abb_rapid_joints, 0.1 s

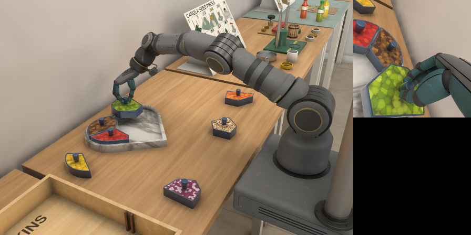R joints -6 60 -33 51 67 60 -76, 671 -2 892, 1 0 -100, 76 65 1, 11, tips 13 27 104, 20 51 105, 6 51 104. Torso joints 501. Base. Camera -76 826 1467, 47 -72 -51, -85 -53 -2
MoveAbsJ [-6.2,59.8,-33.0,51.4,66.9,60.3,-75.7], vmax, fine, tool0;
g_MoveTo 11.0;
Set_thumb [12.7,27.1,104.2];
Set_index [20.0,50.5,105.3];
Set_middle [5.6,50.8,104.4];
Set_torso [501.0];
Set_base [0.0,0.0,0.0];

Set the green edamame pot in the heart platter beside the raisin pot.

MoveAbsJ [-5.2,61.4,-32.7,48.9,66.8,61.5,-75.0], vmax, fine, tool0;
g_MoveTo 0.0;
Set_thumb [13.7,37.1,101.2];
Set_index [18.9,44.6,103.3];
Set_middle [5.6,47.8,103.4];
